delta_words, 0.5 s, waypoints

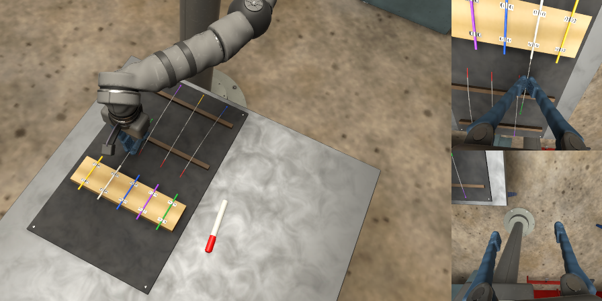R -266 745 889, 0 100 0, -97 0 25, 124. L -144 954 502, 0 100 2, -90 -1 44, 0. Camera 982, 8 88 47, 100 -10 0

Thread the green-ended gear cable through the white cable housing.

R right 0 tipaway 0 L left 13 down 1 near 25 tipnear 1 open 1
